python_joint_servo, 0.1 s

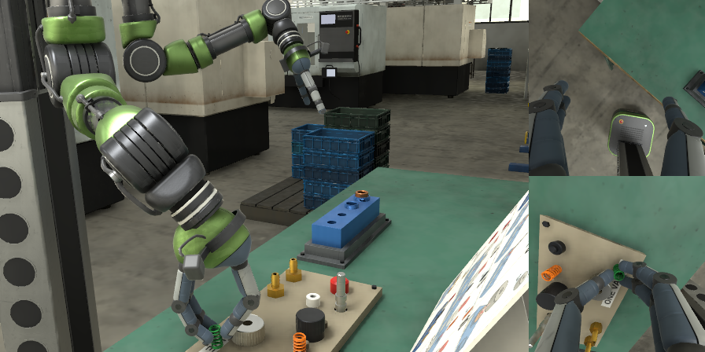R joints 61 -7 92 36 -65 114, 311 -519 47, 0 0 -100, -100 8 0, 5, tips 0 -12 145, 12 11 146, -12 9 146. L joints 12 -4 116 40 -94 84, 507 236 219, 37 7 -93, 8 -100 -4, 126, tips 0 75 145, 12 -74 147, -12 -74 147. Torso joints 831. Base. Camera 376 -1107 397, 0 97 -26, 100 -1 -3
right.servo_j([1.071, -0.117, 1.605, 0.633, -1.137, 1.984])
right.gripper.move(0.005)
right.move_thumb(0.000, -0.012, 0.145)
right.move_index(0.012, 0.011, 0.146)
right.move_middle(-0.012, 0.009, 0.146)
left.servo_j([0.206, -0.069, 2.021, 0.700, -1.649, 1.468])
left.gripper.move(0.126)
left.move_thumb(0.000, 0.075, 0.145)
left.move_index(0.012, -0.074, 0.147)
left.move_middle(-0.012, -0.074, 0.147)
torso.move(0.831)
base.move(0.000, 0.000, 0.000)

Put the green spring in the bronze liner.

right.servo_j([1.012, -0.152, 1.731, 0.605, -1.203, 2.056])
right.gripper.move(0.000)
right.move_thumb(0.000, -0.007, 0.144)
right.move_index(0.012, 0.005, 0.145)
right.move_middle(-0.012, 0.005, 0.145)
left.servo_j([0.206, -0.069, 2.021, 0.701, -1.649, 1.467])
